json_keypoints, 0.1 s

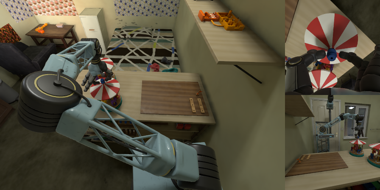R 649 436 256, 0 2 -100, -44 90 2, 37, tips 0 -32 158, 30 125 157, 0 29 160, -30 125 157. Camera 15 198 897, 61 -5 -79, -8 -100 0
{"arm": {"points": [649.7, 433.5, 376.3, 661.9, 410.8, 255.6, 636.6, 462.0, 257.0], "thumb": [0.0, -31.5, 158.0], "index": [30.3, 124.8, 156.6], "middle": [0.0, 28.9, 159.9], "ring": [-30.3, 124.9, 156.6]}}

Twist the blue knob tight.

{"arm": {"points": [649.8, 433.1, 376.0, 669.1, 418.0, 255.5, 629.4, 453.4, 256.5], "thumb": [0.0, -28.5, 158.0], "index": [30.3, 124.2, 156.4], "middle": [0.0, 25.9, 159.9], "ring": [-30.3, 125.0, 156.5]}}
